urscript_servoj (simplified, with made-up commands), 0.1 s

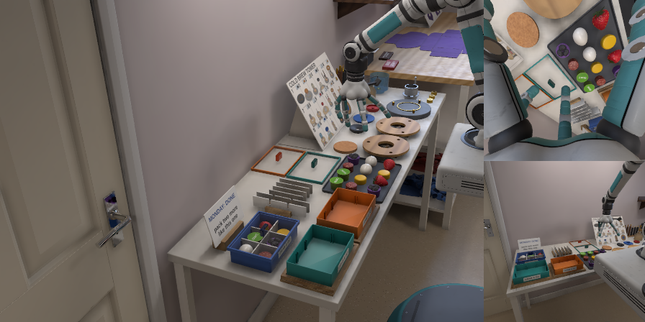R joints 15 14 116 0 50 -105, 503 -119 187, 0 0 -100, 0 100 0, 157, tips 0 -118 127, 112 -37 129, 68 94 130, -12 22 155, -55 -18 147. Torso joints 651. Base. Camera -2 1631 988, 43 -77 -47, -89 -46 -6
servoj([0.2639, 0.2497, 2.0242, -0.0010, 0.8690, -1.8342])
rq_move(2)
set_thumb([0.000, -0.118, 0.127])
set_index([0.112, -0.037, 0.129])
set_middle([0.068, 0.094, 0.130])
set_ring([-0.012, 0.022, 0.155])
set_little([-0.055, -0.018, 0.147])
set_torso([0.651])
set_base([0.000, 0.000, 0.0000])

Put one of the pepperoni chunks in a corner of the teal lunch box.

servoj([0.2640, 0.2396, 2.0196, -0.0011, 0.8833, -1.8342])
set_thumb([0.000, -0.119, 0.127])
set_index([0.112, -0.036, 0.129])
set_middle([0.069, 0.094, 0.129])
set_little([-0.055, -0.018, 0.146])
set_torso([0.626])
